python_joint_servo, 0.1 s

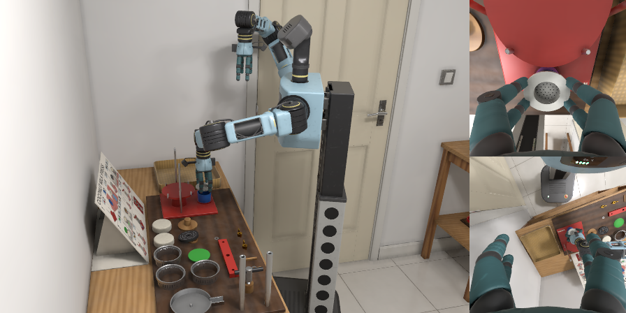R joints 151 44 -98 114 -36 103 163, 281 -132 538, 0 0 -100, 0 100 0, 112, tips 19 -66 131, 19 66 131, -19 66 131, -19 -66 131. L joints 81 24 -108 96 -101 70 6, 425 51 97, 0 0 -100, 35 -94 0, 52, tips 19 33 131, 19 -36 131, -19 -35 131, -19 33 131. Torso joints 790. Base. Camera 87 1698 967, 11 -91 -40, -99 -13 1
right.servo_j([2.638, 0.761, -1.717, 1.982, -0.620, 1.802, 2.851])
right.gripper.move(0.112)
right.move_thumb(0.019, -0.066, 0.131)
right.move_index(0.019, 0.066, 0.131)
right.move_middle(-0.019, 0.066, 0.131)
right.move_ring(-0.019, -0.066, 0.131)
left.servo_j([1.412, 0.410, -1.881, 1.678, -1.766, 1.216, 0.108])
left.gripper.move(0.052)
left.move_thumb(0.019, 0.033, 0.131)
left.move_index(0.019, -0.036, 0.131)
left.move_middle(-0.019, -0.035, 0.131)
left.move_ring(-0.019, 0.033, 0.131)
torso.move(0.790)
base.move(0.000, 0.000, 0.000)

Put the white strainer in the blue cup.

left.servo_j([1.413, 0.413, -1.881, 1.682, -1.766, 1.216, 0.109])
left.gripper.move(0.037)
left.move_thumb(0.019, 0.022, 0.129)
left.move_index(0.019, -0.019, 0.128)
left.move_middle(-0.019, -0.018, 0.128)
left.move_ring(-0.019, 0.016, 0.127)
